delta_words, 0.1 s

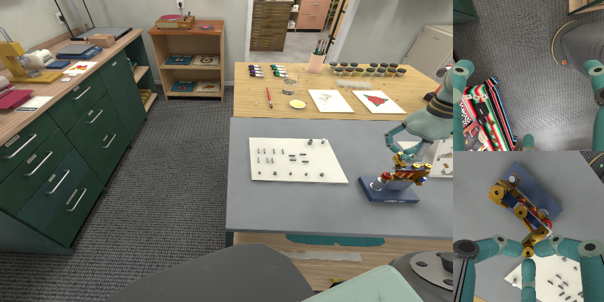R 517 413 395, 0 100 0, -99 0 -17, 16, tips 0 -16 133, 14 8 133, -14 8 133. L -519 167 78, 0 100 0, 95 0 31, 142, tips 0 82 147, 71 -41 147, -71 -41 147. Base. Head -18 45. Camera 565, 0 71 70, 100 0 0

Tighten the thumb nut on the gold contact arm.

R down 1 near 1 ccw 34 open 1t500500500i500500500m500500500 L right 0 tipaway 0 B500500500 E501500
